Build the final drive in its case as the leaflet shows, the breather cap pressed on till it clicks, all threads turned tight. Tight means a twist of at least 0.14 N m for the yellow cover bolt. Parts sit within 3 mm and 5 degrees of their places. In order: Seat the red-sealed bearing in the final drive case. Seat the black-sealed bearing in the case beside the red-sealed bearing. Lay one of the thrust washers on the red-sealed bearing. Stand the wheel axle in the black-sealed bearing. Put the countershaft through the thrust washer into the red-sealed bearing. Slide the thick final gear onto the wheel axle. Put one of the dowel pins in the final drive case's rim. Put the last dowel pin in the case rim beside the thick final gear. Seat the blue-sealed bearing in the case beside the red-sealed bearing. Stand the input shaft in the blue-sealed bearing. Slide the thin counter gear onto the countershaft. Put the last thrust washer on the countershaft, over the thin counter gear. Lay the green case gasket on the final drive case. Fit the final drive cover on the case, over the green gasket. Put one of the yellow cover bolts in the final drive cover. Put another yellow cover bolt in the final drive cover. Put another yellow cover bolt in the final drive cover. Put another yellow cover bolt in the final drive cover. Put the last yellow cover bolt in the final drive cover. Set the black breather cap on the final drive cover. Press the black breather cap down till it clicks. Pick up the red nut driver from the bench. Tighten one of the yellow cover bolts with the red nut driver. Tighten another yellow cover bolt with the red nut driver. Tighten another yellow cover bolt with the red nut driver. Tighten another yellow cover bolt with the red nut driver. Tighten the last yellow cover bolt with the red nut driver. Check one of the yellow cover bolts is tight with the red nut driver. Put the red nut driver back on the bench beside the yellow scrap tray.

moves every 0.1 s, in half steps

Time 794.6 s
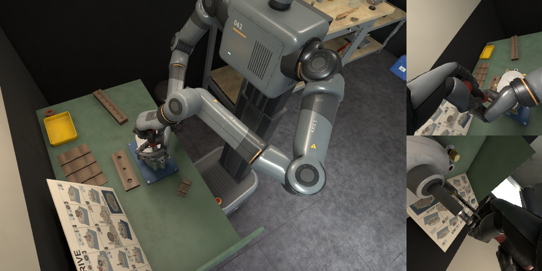C555 R467691356413501451549515414003t517537624i524556625m506557624r487557621e496670487 L477671364501600500598499482023t517474623i525435624m506434624r487460560e577633313

L500500498502574500500t501484496
L500502496502590500500i499507498r500499498
L499502492500598500500m500508498
L497500492498602502500
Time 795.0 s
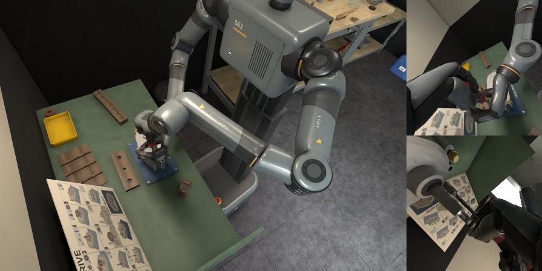C555 R467691357413500451549515414003t517537624i524556625m506557624r487557621e496670487 L478671365502600502568500427012t522463621i525439623m506430625r487458557e574626311

L493500489496608504500r500499499
L491502487496612506500m500514496
L489502491495602508500
L490502495495580508500t495496499i499506499
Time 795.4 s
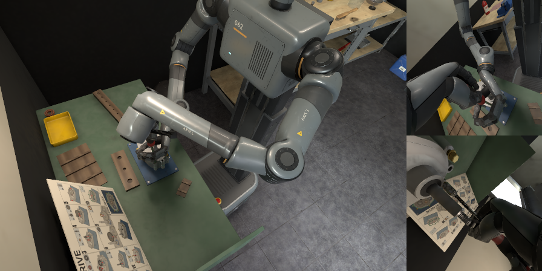C555 R467691356413501451549515414003t517537624i524556625m506557624r487557621e496670487 L478671364502600502496502400006t524460620i525441623m506435625r486458555e557624318

L496500500496550506500t495497499m500509497r500499501
L496500500496522506500i500503499m500510497
Lt494498499i500504499
hold
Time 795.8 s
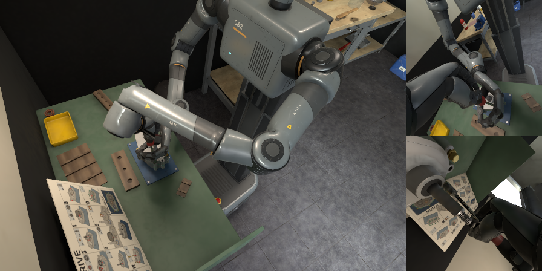C555 R467691356413500451549515414003t517537624i524556625m506557624r487557621e496670487 L478670364502600501473501404002t524458620i525442623m506437624r486457556e551623322

Lt494498500
Lm500507498
L496510500500500502500t495498500i500504499
Lt497497499i500505499m500503499
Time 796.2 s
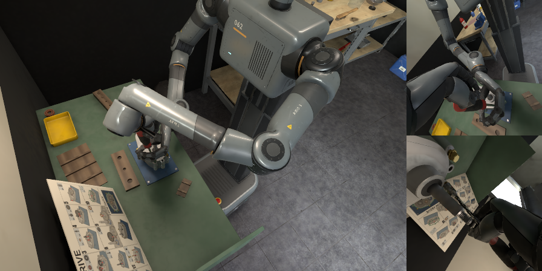C555 R467691356413500451549515414003t517537624i524556625m506557624r487557621e496670487 L477670364501600500473500404000t519457620i524444623m506445622r486457556e551623322

L500506498t499497499m500502499
Lm500502500
Lt500499500i500502499m500501500
Lt499510504i500496501m500494503r501503511
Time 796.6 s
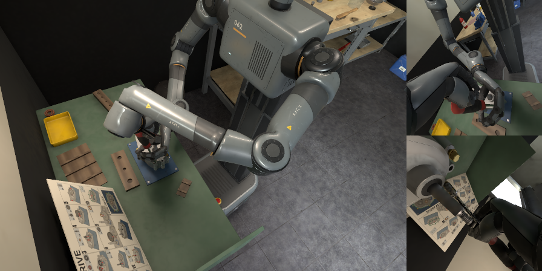C555 R467691356413500451549515414003t517537624i524556625m506557624r487557621e496670487 L477671364500600500473500404000t518456619i524444623m506447622r486457556e552623322

hold
hold
hold
hold
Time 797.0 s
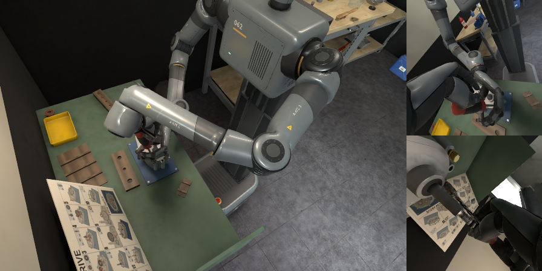C555 R467691356413501451549515414003t517537624i524556625m506557624r487557621e496670487 L477671364500600500473500404008t518465623i525440624m506441624r487460567e552623321

hold
hold
hold
hold
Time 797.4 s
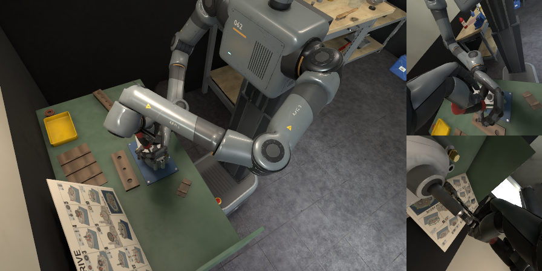C555 R467691356413501451549515414003t517537624i524556625m506557624r487557621e496670487 L477671364500600500473500404009t518466623i525440624m506441624r487460567e552623322

hold
hold
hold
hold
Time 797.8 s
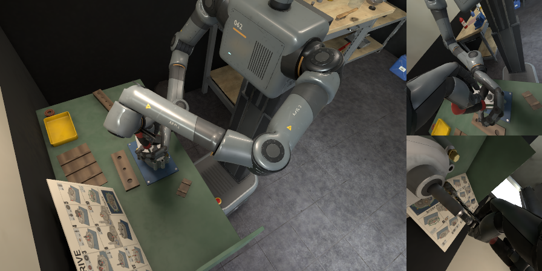C555 R467691356413501451549515414003t517537624i524556625m506557624r487557621e496670487 L477671364500600500473500404009t518466623i525440624m506441624r487460567e552623322

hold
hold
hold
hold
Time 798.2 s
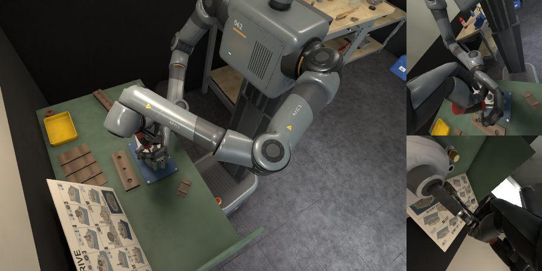C555 R467691356413501451549515414003t517537624i524556625m506557624r487557621e496670487 L477671364500600500473500404009t518466623i525440624m506441624r487460567e552623322

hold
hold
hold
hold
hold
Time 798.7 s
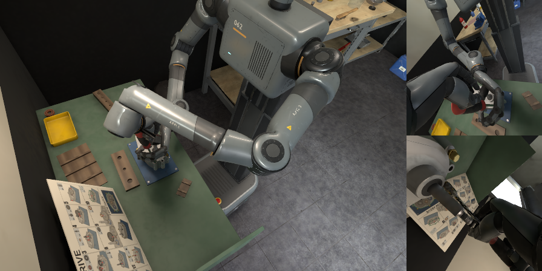C555 R467691356413501451549515414003t517537624i524556625m506557624r487557621e496670487 L477671364500600500473500404009t518466623i525440624m506441624r487460567e552623322

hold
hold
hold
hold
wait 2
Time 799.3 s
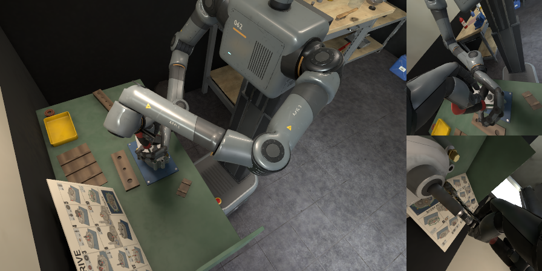C555 R467691356413501451549515414003t517537624i524556625m506557624r487557621e496670487 L477671364500600500473500404009t518466623i525440624m506441624r487460567e552623322

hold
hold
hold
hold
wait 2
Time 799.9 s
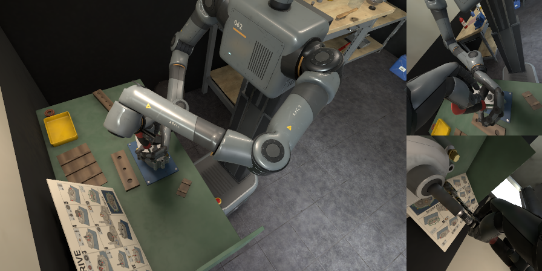C555 R467691356413501451549515414003t517537624i524556625m506557624r487557621e496670487 L477671364500600500473500404009t518466623i525440624m506441624r487460567e552623322

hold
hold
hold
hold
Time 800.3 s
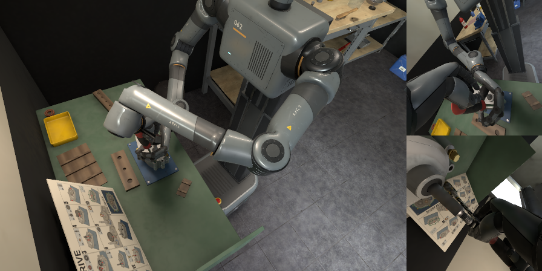C555 R467691356413501451549515414003t517537624i524556625m506557624r487557621e496670487 L477671364500600500473500404009t518466623i525440624m506441624r487460567e552623322

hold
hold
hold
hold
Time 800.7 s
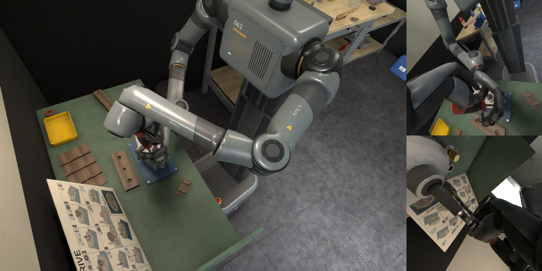C555 R467691356413501451549515414003t517537624i524556625m506557624r487557621e496670487 L477671364500600500473500404009t518466623i525440624m506441624r487460567e552623322

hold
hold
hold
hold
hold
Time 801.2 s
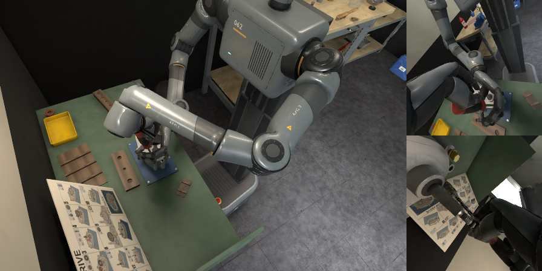C555 R467691356413501451549515414003t517537624i524556625m506557624r487557621e496670487 L477671364500600500473500404009t518466623i525440624m506441624r487460567e552623322

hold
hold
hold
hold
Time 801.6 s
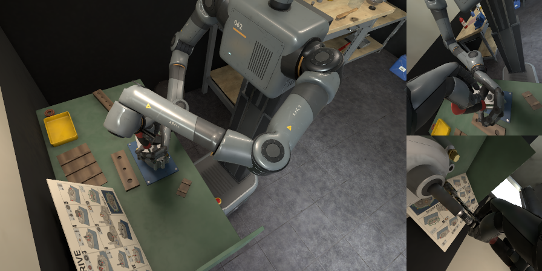C555 R467691356413501451549515414003t517537624i524556625m506557624r487557621e496670487 L477671364500600500473500404009t518466623i525440624m506441624r487460567e552623322

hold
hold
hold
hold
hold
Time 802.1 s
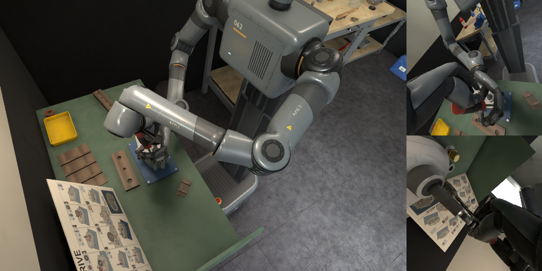C555 R467691356413501451549515414003t517537624i524556625m506557624r487557621e496670487 L477671364500600500473500404009t518466623i525440624m506441624r487460567e552623322

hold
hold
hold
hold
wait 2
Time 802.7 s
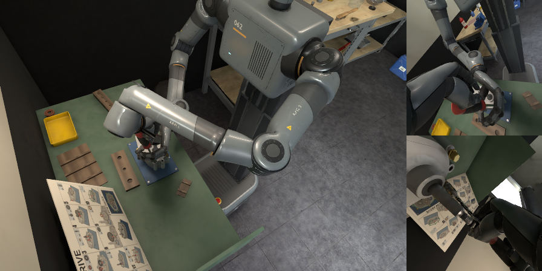C555 R467691356413501451549515414003t517537624i524556625m506557624r487557621e496670487 L477671364500600500473500404009t518466623i525440624m506441624r487460567e552623322

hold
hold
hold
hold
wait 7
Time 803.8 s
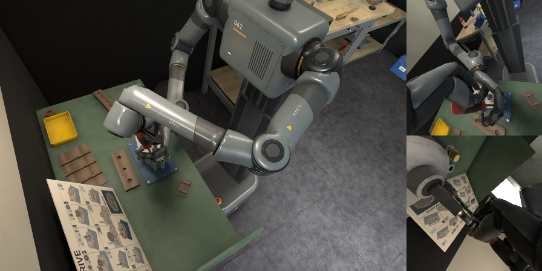C555 R467691356413501451549515414003t517537624i524556625m506557624r487557621e496670487 L477671364500600500473500404009t518466623i525440624m506441624r487460567e552623322

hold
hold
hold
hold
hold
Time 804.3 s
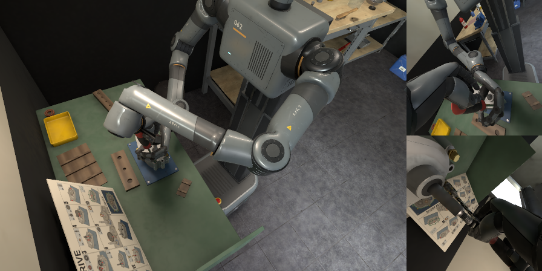C555 R467691356413501451549515414003t517537624i524556625m506557624r487557621e496670487 L477671364500600500473500404009t518466623i525440624m506441624r487460567e552623322

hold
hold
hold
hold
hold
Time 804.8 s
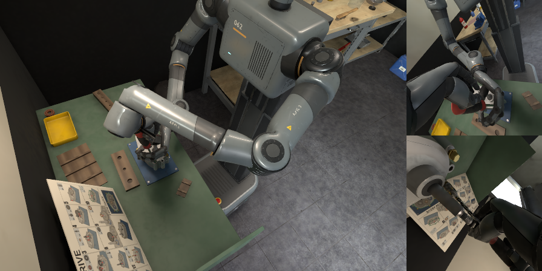C555 R467691356413501451549515414003t517537624i524556625m506557624r487557621e496670487 L477671364500600500473500404009t518466623i525440624m506441624r487460567e552623322

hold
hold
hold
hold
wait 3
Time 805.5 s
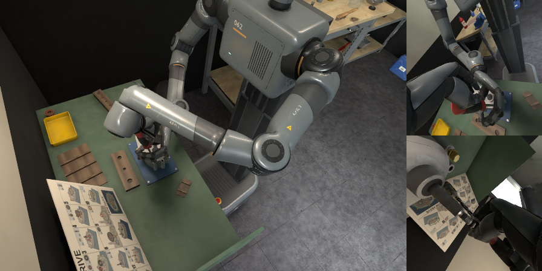C555 R467691356413501451549515414003t517537624i524556625m506557624r487557621e496670487 L477671364500600500473500404009t518466623i525440624m506441624r487460567e552623322

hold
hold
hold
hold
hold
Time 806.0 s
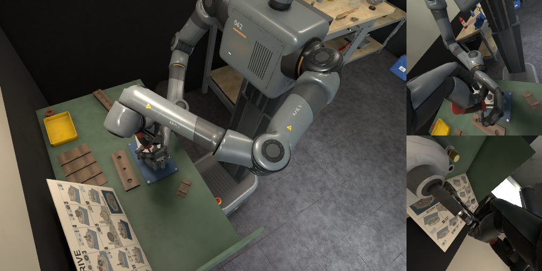C555 R467691356413501451549515414003t517537624i524556625m506557624r487557621e496670487 L477671364500600500473500404009t518466623i525440624m506441624r487460567e552623322

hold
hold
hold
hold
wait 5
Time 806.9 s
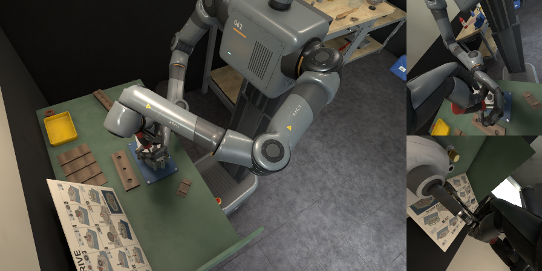C555 R467691356413501451549515414003t517537624i524556625m506557624r487557621e496670487 L477671364500600500473500404009t518466623i525440624m506441624r487460567e552623322

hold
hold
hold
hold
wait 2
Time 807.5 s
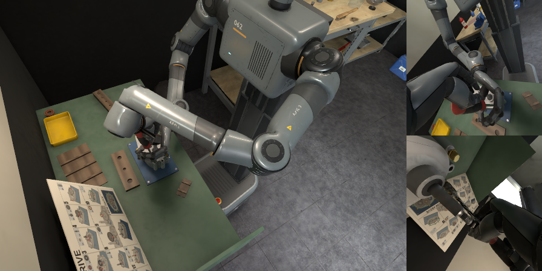C555 R467691356413501451549515414003t517537624i524556625m506557624r487557621e496670487 L477671364500600500473500404009t518466623i525440624m506441624r487460567e552623322

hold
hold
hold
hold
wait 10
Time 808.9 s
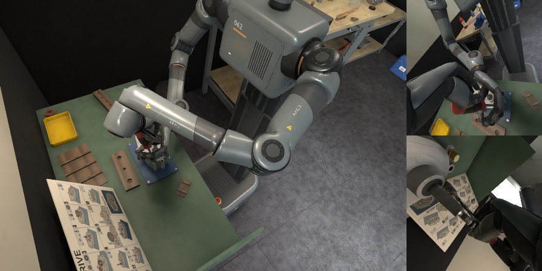C555 R467691356413501451549515414003t517537624i524556625m506557624r487557621e496670487 L477671364500600500473500404009t518466623i525440624m506441624r487460567e552623322

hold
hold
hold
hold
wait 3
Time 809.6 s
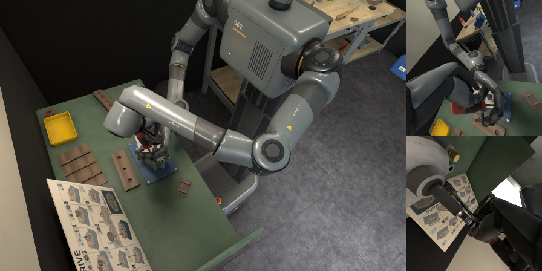C555 R467691356413501451549515414003t517537624i524556625m506557624r487557621e496670487 L477671364500600500473500404009t518466623i525440624m506441624r487460567e552623322

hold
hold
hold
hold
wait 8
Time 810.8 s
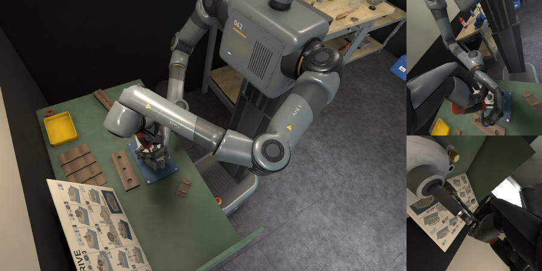C555 R467691356413501451549515414003t517537624i524556625m506557624r487557621e496670487 L477671364500600500473500404009t518466623i525440624m506441624r487460567e552623322

L502498502t499503500i500497500m500497500
L504492502
L504482502
L504472502
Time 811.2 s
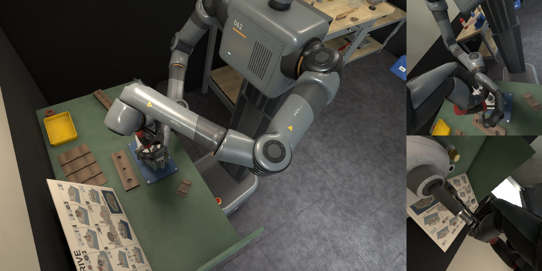C555 R466691356413501451549515414003t517537624i524556625m506557624r487557621e496670487 L478668364500600500473500404014t517469623i525438624m506438624r487460567e552623321

L504460502
L504448502
L502444502
L498448500500496500500t500504500i500497500m500496500
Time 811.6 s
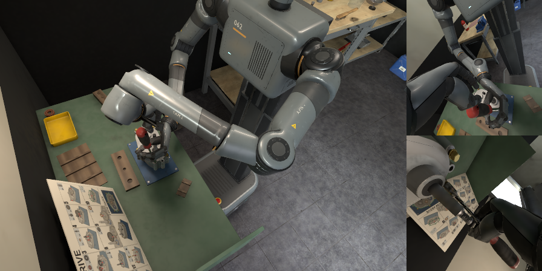C555 R467691356413501451549515414003t517537624i524556625m506557624r487557621e496670487 L478657364500600500474500404015t517469623i525437624m506438624r487460567e552619320

L494468498500476498500t500509500i501491500m500491500e511482489
L492490495502454496500t500514500i501486500m500486500e528492480
L492498493502438498500t500515500i501486500m500486500
L493500491502428496500
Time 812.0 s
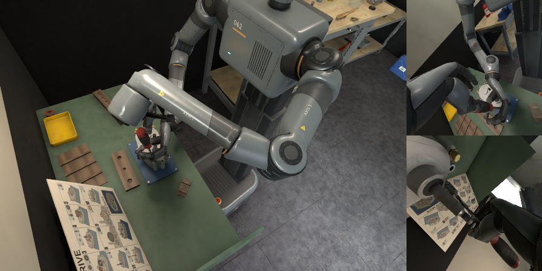C555 R466691356413501451549515414003t517537624i524556625m506557624r487557621e496670487 L476655363502600501511501401044t517483623i526423624m506423624r487460567e557617316

L491500491500418496500
L488500493500412494500t500502500
L486500493498406494500
L486500493498402494500
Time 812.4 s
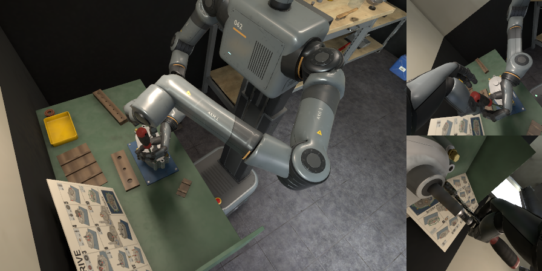C555 R467691356413501450549515414003t517537624i524556625m506557624r487557621e496670487 L474655362506600503571497430050t517487623i527421624m506420624r487460567e568616311

L486500493496400494500
L486500493497402492500
L486500495497406492500
L486500495495408492500e473492508
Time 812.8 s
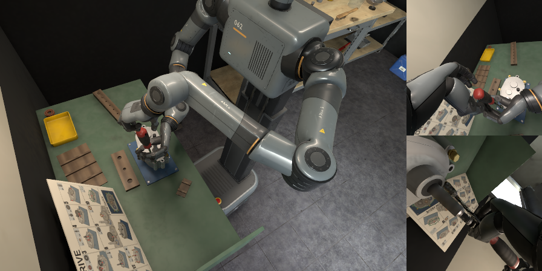C555 R467691356413501451549515414003t517537624i524556625m506557624r487557621e496670487 L471655360510599507599490495050t517487623i527421624m506420624r487460567e570614310

L484500493493414491500
L486500493491422491500
L490500495492432493500
L492498495492446493500
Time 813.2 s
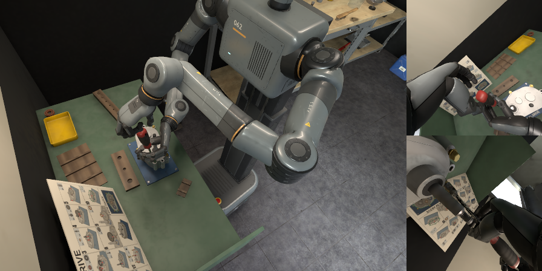C555 R466691356413501451549515414003t517537624i524556625m506557624r487557621e496670487 L469655359512599509586486548050t517487623i527421624m506420624r487460567e561613314

L496500498494468496500
hold
hold
hold
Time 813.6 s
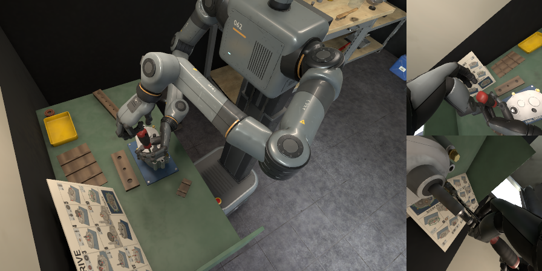C555 R467691356413501451549515414003t517537624i524556625m506557624r487557621e496670487 L468655359512599508581486556050t517487623i527421624m506420624r487460567e557613315

hold
L502498502498486500500t500498500
L502498504496470498500t500499500m500501500
L502500506494462498500e471492518
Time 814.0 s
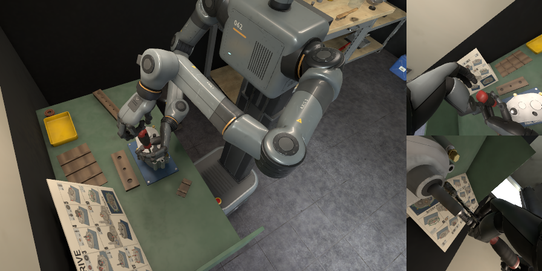C555 R467691356413501451549515414003t517537624i524556625m506557624r487557621e496670487 L469654359512599508572486568049t517486623i527421624m506421624r487460567e555613317

L501500508492460497500
L504506506494466498500
L504516504496476498500
L504528502
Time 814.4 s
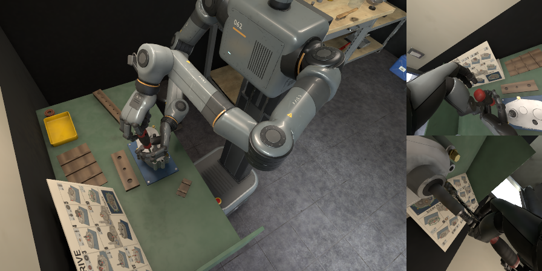C555 R466691356413501451549515414003t517537624i524556625m506557624r487557621e496670487 L469657360512599507555488583048t517486623i527421624m506421624r487460567e550613321

L506536502498498500500
L508542503
L506544502
L504542502t500495500i500502500m500502500r500500499
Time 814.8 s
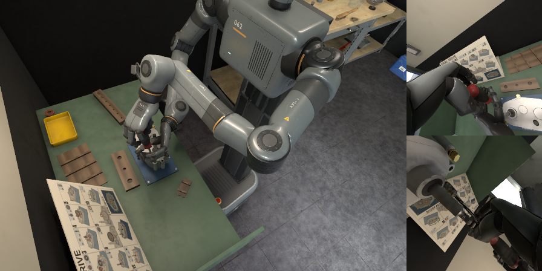C555 R467691356413501451549515414003t517537624i524556625m506557624r487557621e496670487 L471666361512599506555488583048t517486623i527421624m506421624r487460567e550617321

L506540502t500498500
L504532502t500498500i500501500m500501500
L504524502t500493500i500504500m500503500r500500498e500502500
L502514502t500497500r500500501
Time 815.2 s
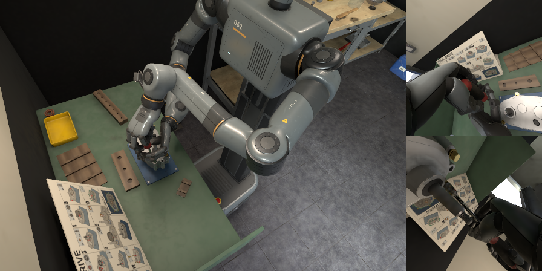C555 R467691356413501451549515414003t517537624i524556625m506557624r487557621e496670487 L471672361512599506555488583040t517481623i526424624m506424624r487460565e551619321

L502508500t500496500i500502500r500500501
L500504500t500501500i500501500
Lt500497500i500501500m500501500
Lt500501500
hold
Lt500499500i500502500m500502500
Lt500496500i500504500m500504500
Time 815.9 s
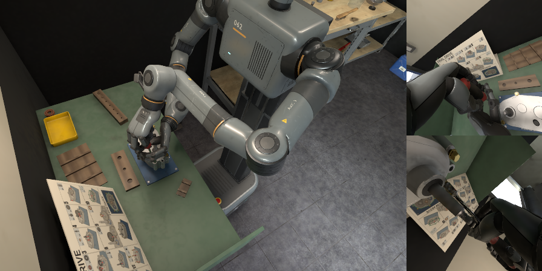C555 R467691356413501451549515414003t517537624i524556625m506557624r487557621e496670487 L471673361512599506555488583037t517479623i526426624m506426624r487460567e551620321

Lm500504500
Lt500496500i500504500m500504500
Lt500496500i500504500m500504500
Li500504500m500504500
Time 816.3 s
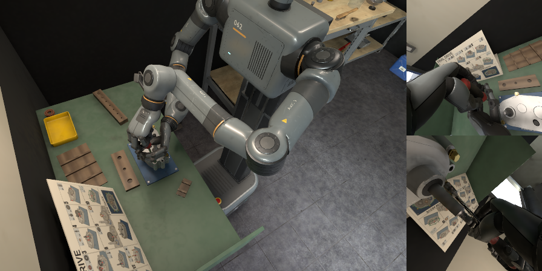C555 R467691356413501451549515414003t517537624i524556625m506557624r487557621e496670487 L471673361512599506555488583028t517475624i526431624m506431624r487460567e551619321

Lt500496500i500504500m500505500
Lt500495500i500504500m500505500
Li500505500m500505500
Lt500494500i500505500m500506500
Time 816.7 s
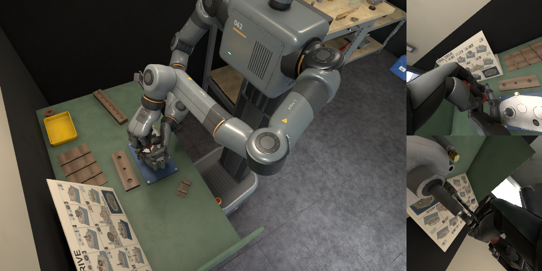C555 R467691356413501451549515414003t517537624i524556625m506557624r487557621e496670487 L471673361512599506555488583024t517474624i525435625m506433625r487460567e551619321

Lt499493499i500505500m500507499
Lt499495499i499506500m500507499
Lt500497499i499506500m500508499
Li499506500
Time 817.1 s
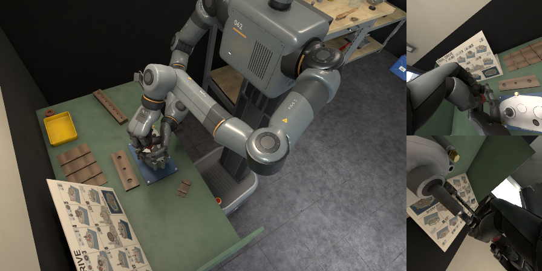C555 R467691356413501451549515414003t517537624i524556625m506557624r487557621e496670487 L471673361512599506555488583020t517474624i525441625m506435626r487460567e551619321

L502504500i499506499m500503498
Li499506499
Lt498494499i500502499m500506498r500500499
Lt499491498i500502499m500509498r500500497
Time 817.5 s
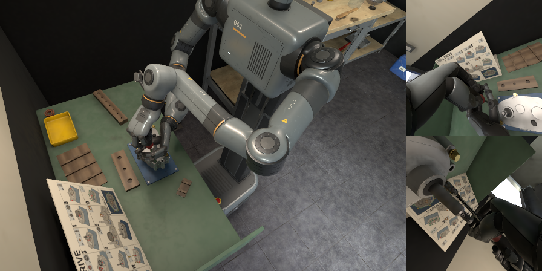C555 R466691356413501451549515414003t517537624i524556625m506557624r487557621e496670487 L471673362510599507555488583016t519473624i524447624m506434625r487459567e551620321

Lt499492498
Lr500500497
Lr500500497
Lr500500497
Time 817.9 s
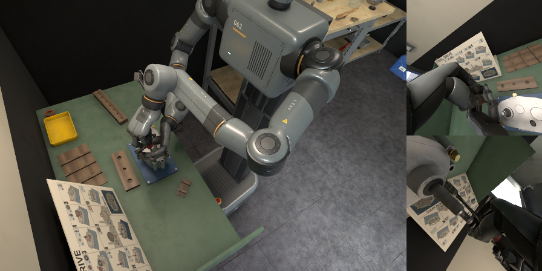C555 R466691357413501451549515414003t517537624i524556625m506557624r487557621e496670487 L471673362510599508555488583011t520469623i524447624m506436625r487459563e551620321

Lr500500497
Lt496502501i500498501m500502499r500501500
Lt496501501r500501505
Lt497496499i500501500m500505498r500501504
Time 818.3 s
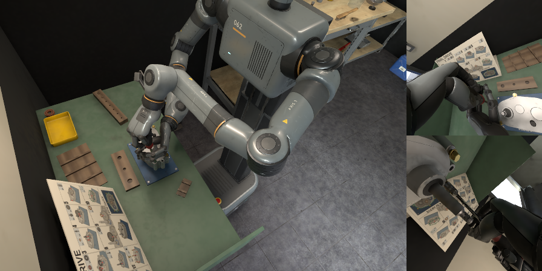C555 R466691356413501451549515414003t517537624i524556625m506557624r487557621e496670487 L471673362510599508555488583015t519472624i524446624m506434625r487460563e551620321

Lt498492498m500508498r500499500
Li500503499r500500497
Lr500500497
Lr500500497
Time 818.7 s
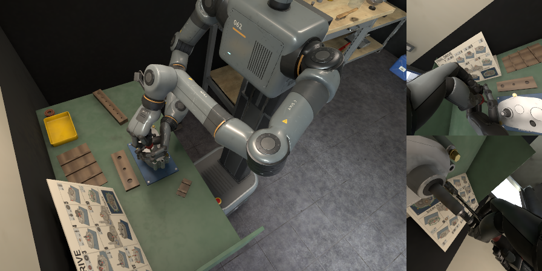C555 R466691356413501451549515414003t517537624i524556625m506557624r487557621e496670487 L471673362509599508555488583011t519468623i524448624m506434625r487459563e551620321

Lr500500497
L506504494496500494500
Lr500499497
hold
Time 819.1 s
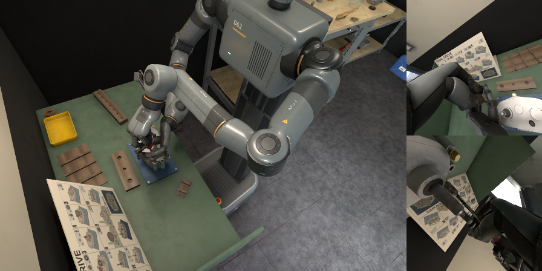C555 R466691356413501451549515414003t517537624i524556625m506557624r487557621e496670487 L471673362509599508555488583010t520468623i524448624m506434625r487459560e551620321

hold
hold
hold
hold
hold
